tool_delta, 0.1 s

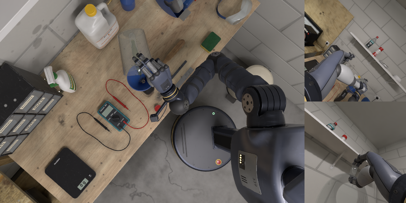R -38 740 185, -68 7 73, -1 -100 8, 39, tips 15 19 124, 23 73 125, 6 74 125, -10 43 55, -22 42 51. L 97 508 -250, -14 8 99, 99 7 14, 96, tips 15 12 123, 21 -106 124, 4 -106 125, -13 -107 122, -28 -104 102. Camera 1198, 1 100 7, 100 -1 0

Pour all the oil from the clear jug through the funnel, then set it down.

R502501496497500498485t502533490i498484496m500484494r500500500l501499500 L500500500
